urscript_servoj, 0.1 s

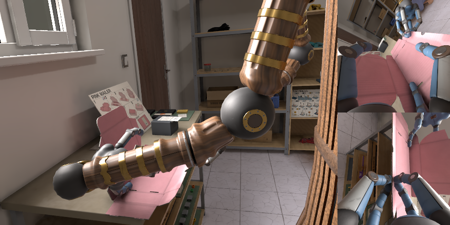R joints -65 -41 16 105 132 11 -50, 420 -83 19, 69 51 -50, 71 -60 36, 5, tips 0 -13 175, 12 0 174, 2 12 174, -11 -1 173. L joints 6 11 11 67 68 -106 -30, 558 96 100, -8 -96 -26, -97 14 -19, 161, tips 0 91 179, 90 0 179, 0 -90 179, -91 -1 179. Torso joints 577. Base. Camera 202 806 454, 29 -92 -25, -96 -28 -8
servoj([-1.1290, -0.7215, 0.2787, 1.8294, 2.3087, 0.1956, -0.8807]) # right
rq_move(248) # right
set_thumb([0.000, -0.013, 0.175]) # right
set_index([0.012, 0.000, 0.174]) # right
set_middle([0.002, 0.012, 0.174]) # right
set_ring([-0.011, -0.001, 0.173]) # right
servoj([0.0972, 0.1874, 0.1915, 1.1718, 1.1849, -1.8555, -0.5167]) # left
rq_move(45) # left
set_thumb([0.000, 0.091, 0.179]) # left
set_index([0.090, 0.000, 0.179]) # left
set_middle([0.000, -0.090, 0.179]) # left
set_ring([-0.091, -0.001, 0.179]) # left
set_torso([0.577])
set_base([0.000, 0.000, 0.0000])

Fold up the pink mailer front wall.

servoj([-1.2969, -0.7617, 0.3264, 1.8677, 2.4274, 0.3015, -0.8618]) # right
rq_move(255) # right
set_thumb([0.001, 0.004, 0.164]) # right
set_index([-0.015, -0.002, 0.154]) # right
set_middle([-0.004, -0.012, 0.156]) # right
set_ring([0.013, 0.004, 0.155]) # right
servoj([0.0999, 0.1968, 0.1915, 1.1354, 1.1771, -1.8594, -0.5227]) # left
rq_move(46) # left
set_index([0.091, 0.000, 0.179]) # left
set_middle([0.002, -0.089, 0.179]) # left
set_ring([-0.134, 0.007, 0.162]) # left
set_torso([0.576])
set_base([0.000, 0.000, 0.0001])
